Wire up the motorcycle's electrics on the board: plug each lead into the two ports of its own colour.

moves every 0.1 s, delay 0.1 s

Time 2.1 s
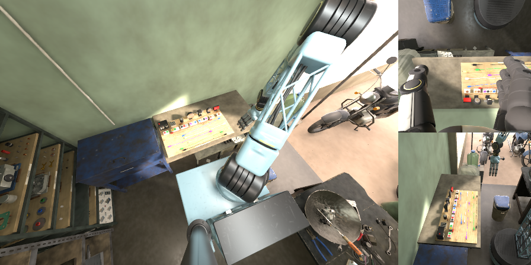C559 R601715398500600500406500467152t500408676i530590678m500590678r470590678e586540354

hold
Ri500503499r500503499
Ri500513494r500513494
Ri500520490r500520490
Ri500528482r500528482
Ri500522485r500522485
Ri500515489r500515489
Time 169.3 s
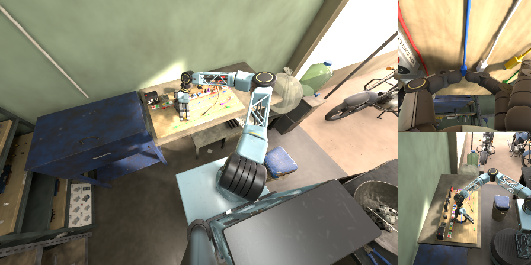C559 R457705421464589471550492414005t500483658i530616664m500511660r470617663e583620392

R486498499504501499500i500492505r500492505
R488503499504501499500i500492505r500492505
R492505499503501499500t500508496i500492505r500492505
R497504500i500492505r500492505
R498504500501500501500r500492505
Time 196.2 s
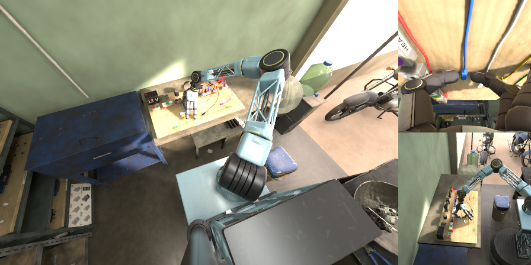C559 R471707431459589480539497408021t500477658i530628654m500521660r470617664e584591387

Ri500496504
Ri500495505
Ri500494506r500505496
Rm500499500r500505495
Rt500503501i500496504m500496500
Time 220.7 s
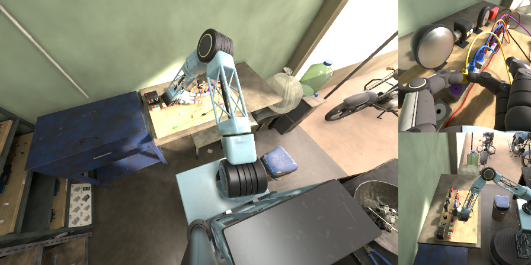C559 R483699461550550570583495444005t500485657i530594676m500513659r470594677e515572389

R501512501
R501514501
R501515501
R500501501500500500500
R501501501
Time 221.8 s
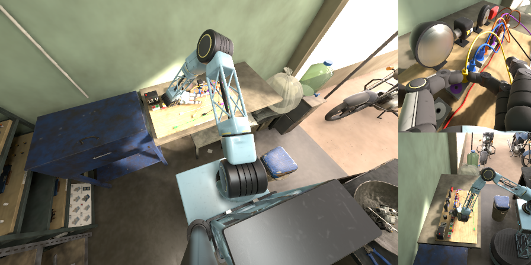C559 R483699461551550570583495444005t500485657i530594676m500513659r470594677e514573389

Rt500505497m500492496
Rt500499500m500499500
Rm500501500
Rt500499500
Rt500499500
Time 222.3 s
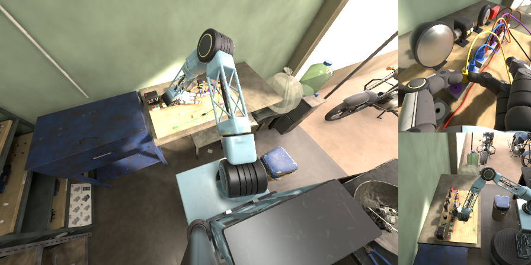C559 R483699461550551570583494445008t500483657i530594676m500515660r470594677e515572388

R501500501t500497500m500502500
Rt500496500m500503500
Rt500496500m500503500
hold
Rt500499500i500514493r500515492
R499497499i500517491r500519489
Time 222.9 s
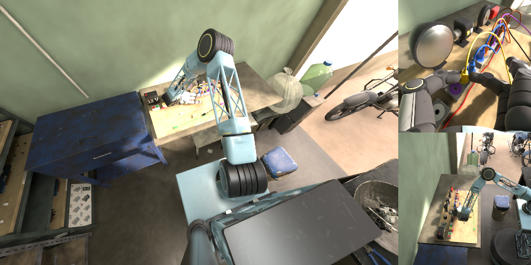C559 R484699461550551570583494445016t500479657i530594676m500518660r470594677e515572388

R499494498t500499501i500521488m500502501r500520488
R498488496i500518488r500516489
R498482495500501501500t500498501i500513490r500512491
R499473494498502504500i500508493m500501500r500508493
R502464495496502507500t500499500r500505496
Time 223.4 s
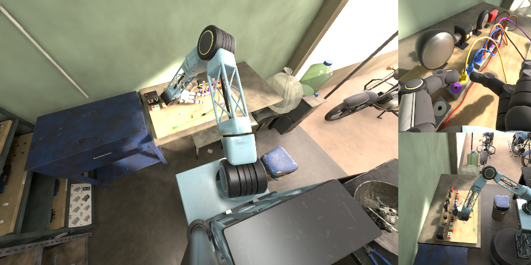C559 R483694459550551570583495445018t500478658i530620661m500520660r470620661e516568386

R509457495493504512500
R516454496490506516500e550456476
R523460496489508518500i500501499e551459474
R528469496489508519500e547464472
R530478495488508518500e542470473
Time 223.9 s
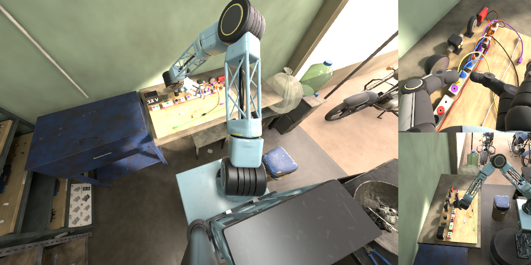C559 R489673456542570558577506437020t500477658i530624657m500520660r470625657e535547375

R535487494488509517500e535475474
R537493494488509516500e537483479
R539499493488509515500
R543505493487510515500
R545510493487511515500
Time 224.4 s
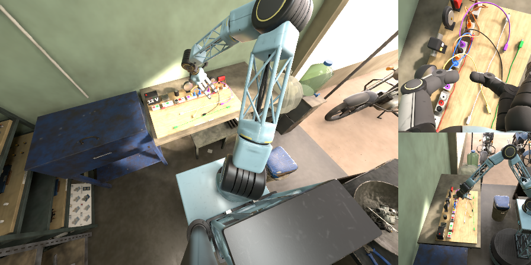C559 R507667452525590536563513423020t500477658i530625657m500520660r470625657e556535363

R548516492485512516500
R551522490484512516500
R553527491484511514500
R551530491486510512500
R544531491490507508500
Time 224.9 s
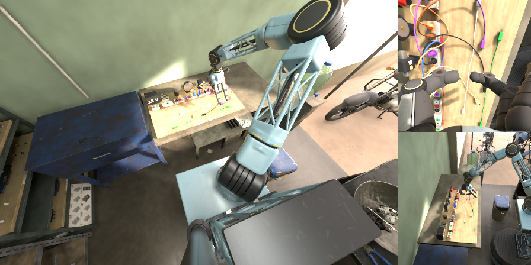C559 R532677446503600507541505409020t500477658i530625657m500520660r470625657e585546361

R537528492494504505500
R525521494497502502500
R515514496
R506507498
hold
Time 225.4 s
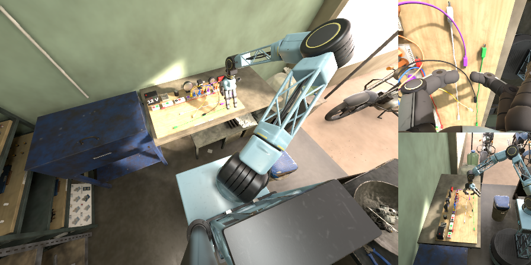C559 R549690442494600497534499406020t500477658i530625657m500520660r470625657e601557360

R500500500
hold
Rt500499500m500501500
R499502499499501503500m500502500
R499504499498503506500m500501500
R500509499497507512500t500498500m500502500
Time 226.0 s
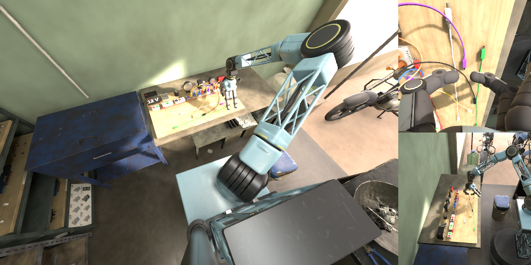C559 R550691442491600496533499406021t500477658i530625657m500521660r470625657e604560360

R499515499496509517500
R499522499495510519500
R499526499495510519500
R498526499496507515500
R499523498498504509500
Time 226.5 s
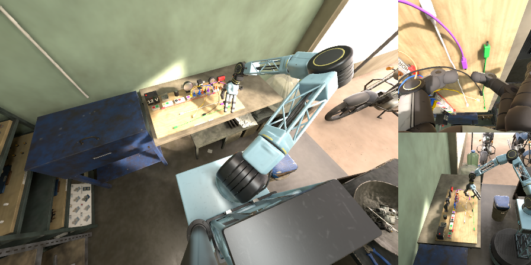C559 R548700441464593492518499402024t500475658i530625657m500523660r470625657e618577358

R499518500499502504500
R500513500
R500508499
R500506499
hold
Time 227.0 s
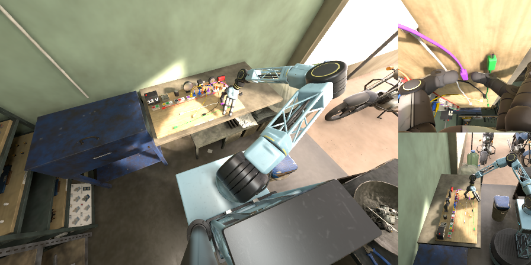C559 R547707441456589492515498401025t500475657i530625657m500523660r470625657e623587358

Rt500499502
hold
hold
Rt500502502m500498501
Rt500504502m500496501
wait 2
Rm500495500
Rm500495500
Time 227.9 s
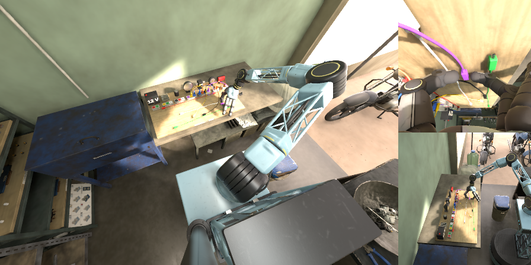C559 R547707442456589492515499401021t500477657i530625657m500522660r470625657e623587358

Rm500495500
Rt500503500m500495500
Rm500495500
Rt500503501
Rt500503501m500495500
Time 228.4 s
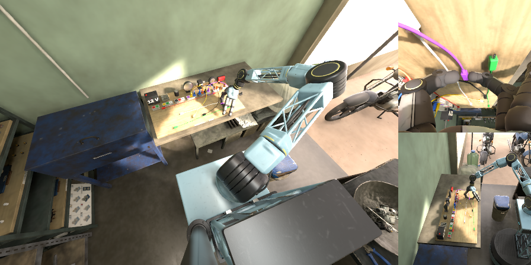C559 R547707442456589492515499401015t500478657i530625657m500516660r470625657e623587358

Rt500504501
Rm500495500
Rt500501500m500497499
Rt500508496i500495505m500486492r500497502
Rt500515492i500493506m500477484r500493506
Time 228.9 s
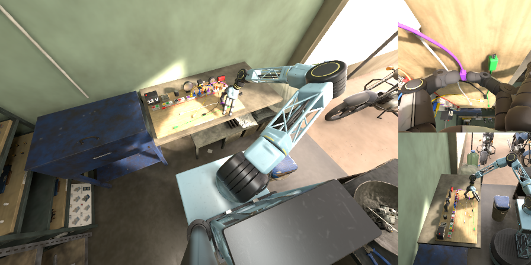C559 R547707442456589492515499401011t500479657i530625657m500512660r470625657e623587358

R501503497t500518491i500493506m500474481r500493506
R501498498i500490508m500474482r500492506
R500492498t500517492i500493505r500492506
R499485500i500494504r500492506
R500482500t500514493i500495503m500477484r500492505
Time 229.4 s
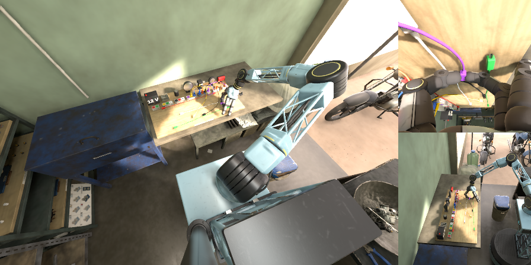C559 R547706441456589491515498401006t500482656i530613667m500510659r470614666e623586358

R500485500t500511495m500480487r500492505
R500491500t500508496i500501499m500484490r500492505
Rt500506498m500487493r500492505
Ri500505497r500494503
R500500500i500506496m500487492r500497501
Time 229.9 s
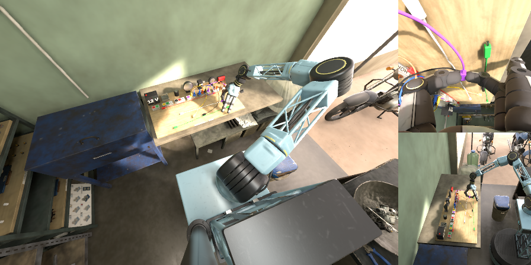C559 R547700441456589491515498401006t500482656i530601674m500511660r470603673e623582356

hold
R500497500t500507497r500498501
R500491500i500505497r500496502
R499480500
R497467500
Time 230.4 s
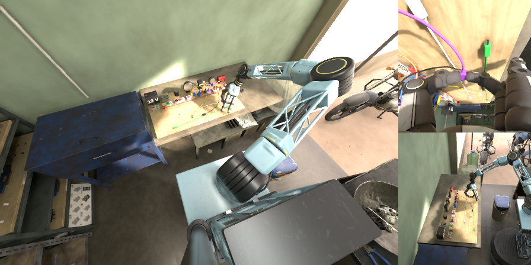C559 R547698441456589491515498401006t500481657i530603674m500511660r470598675e623581356

R494456501e504489489
R490449502e503488489
R487446503t500509495m500484490r500499500e495479492
R481444505501500500500t500511494m500481488e488473494
R475446505504498498500t500513493m500479485e490480496
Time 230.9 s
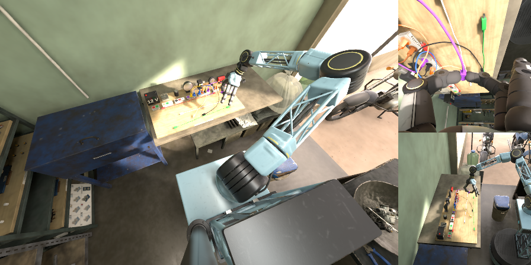C559 R543675442456589492515498401006t500481657i530608671m500511660r470595676e622572350

R471450506507496494500t500514492m500476483e486477498
R467455507511495490500t500516491m500474481
R460461507516493487500m500473480
R456469507519491484500m500474481r500499500
R456477508519490481500
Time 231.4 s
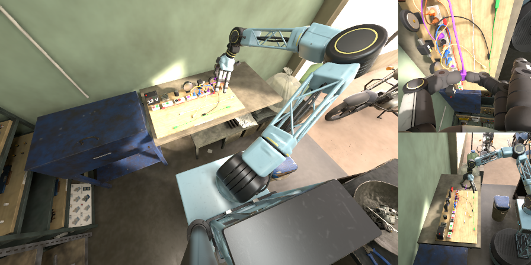C559 R527649446470595505523513404005t500482656i530608671m500511660r470595676e610554349

R454486509518490480500m500473480e444462504
R453495508518490479500e452482514
R456505508517490478500r500501500e460499525
R459514508515491478500e462512535
R461521508513492478500e462523542
